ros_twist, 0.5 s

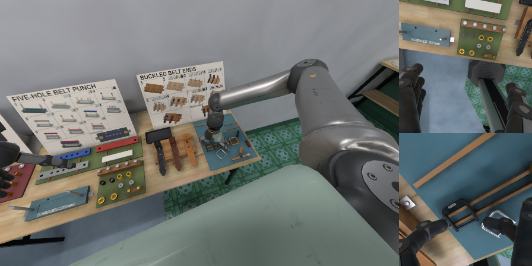R 462 -243 38, -1 -1 -100, -52 -85 1, 50, tips 0 -35 130, 23 93 137, 0 33 131, -23 94 136. L 399 339 347, 0 0 -100, 0 -100 0, 126, tips 0 76 145, 23 -74 147, 0 -74 147, -23 -74 147. Base. Head -22 54. Camera 122 -27 708, 54 -22 -81, -37 -93 0

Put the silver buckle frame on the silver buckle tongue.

right_twist: {linear: {x: -0.033, y: -0.020, z: 0.000}, angular: {x: 0.00, y: -0.01, z: -1.29}}
right_gripper: {position: 0.049}
right_thumb: {thumb_x: 0.000, thumb_y: 0.002, thumb_z: 0.000}
right_index: {index_x: 0.000, index_y: 0.002, index_z: -0.002}
right_middle: {middle_x: 0.000, middle_y: 0.000, middle_z: 0.000}
right_ring: {ring_x: 0.000, ring_y: 0.008, ring_z: -0.007}
left_twist: {linear: {x: 0.000, y: 0.000, z: 0.000}, angular: {x: 0.00, y: 0.00, z: 0.00}}
left_gripper: {position: 0.126}
left_thumb: {thumb_x: 0.000, thumb_y: 0.000, thumb_z: 0.000}
left_index: {index_x: 0.000, index_y: 0.000, index_z: 0.000}
left_middle: {middle_x: 0.000, middle_y: 0.000, middle_z: 0.000}
left_ring: {ring_x: 0.000, ring_y: 0.000, ring_z: 0.000}
cmd_vel: {linear: {x: 0.000, y: 0.000}, angular: {z: 0.000}}
head: {pan: 0.00, tilt: 0.00}
